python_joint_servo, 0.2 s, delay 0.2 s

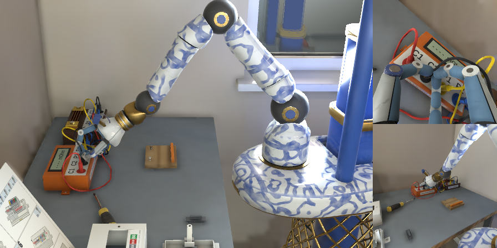R joints 22 33 9 115 -24 -23 100, 669 -94 81, 82 2 -57, 2 -100 0, 2, tips 0 -12 133, 5 4 131, -6 6 131. Torso joints 455. Base. Camera 690 1272 833, -22 -87 -44, -97 24 1
arm.servo_j([0.376, 0.583, 0.164, 2.002, -0.426, -0.404, 1.746])
arm.gripper.move(0.002)
arm.move_thumb(0.000, -0.012, 0.133)
arm.move_index(0.005, 0.004, 0.131)
arm.move_middle(-0.006, 0.006, 0.131)
torso.move(0.455)
base.move(0.000, 0.000, 0.000)

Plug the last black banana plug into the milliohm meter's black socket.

arm.servo_j([0.365, 0.611, 0.147, 2.011, -0.412, -0.426, 1.725])
arm.gripper.move(0.000)
arm.move_thumb(0.000, 0.003, 0.123)
arm.move_index(-0.010, -0.005, 0.118)
arm.move_middle(0.008, -0.004, 0.118)
torso.move(0.453)
base.move(0.000, 0.000, -0.001)
